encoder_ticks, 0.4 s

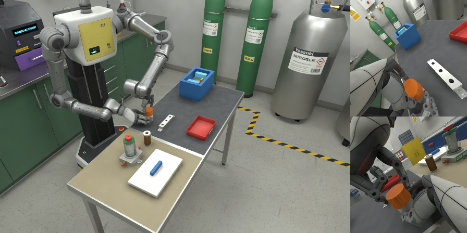R joints -12 7 -19 104 -155 23 -128, 499 3 29, 38 82 -42, 91 -42 0, 41, tips 14 20 134, 26 77 136, 7 77 135, -11 47 60. L joints 84 14 -100 74 -90 100 -1, 499 13 84, 0 0 -100, 20 -98 0, 31, tips 13 -16 134, 15 -79 135, 7 -48 68, -11 -46 60. Torso joints 753. Base. Camera 1391 -816 937, -51 62 -60, 77 64 0
1912,2128,1831,3237,279,2305,587,41,14,20,134,26,77,136,7,77,135,-11,47,60,3004,2208,916,2895,1020,3183,2036,31,13,-16,134,15,-79,135,7,-48,68,-11,-46,60,753,0,0,2048

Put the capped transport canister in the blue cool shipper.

1913,2128,1831,3235,280,2303,587,26,15,58,122,24,59,131,5,59,129,-11,47,60,3068,2217,856,3054,858,3100,1814,16,13,-49,126,21,-47,125,7,-48,68,-11,-46,60,753,0,0,2048
